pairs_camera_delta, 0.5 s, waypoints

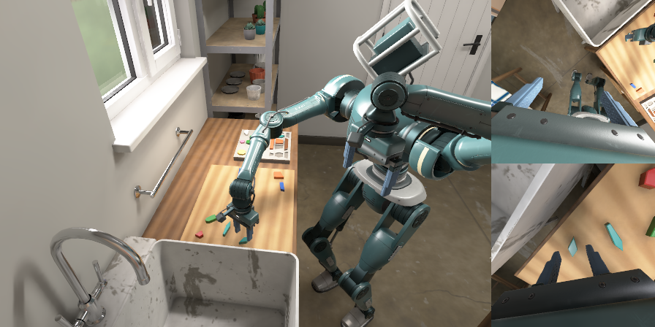R -8 253 1073, 3 81 58, -74 -37 56, 48. L 283 29 697, 3 81 58, -44 -51 74, 110. Base. Camera 887, -3 -81 -58

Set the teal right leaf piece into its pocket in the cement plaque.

R: position x=+3 y=+25 z=+17 rotation rx=+0.0 ry=-1.0 rz=-0.7 grip=-16
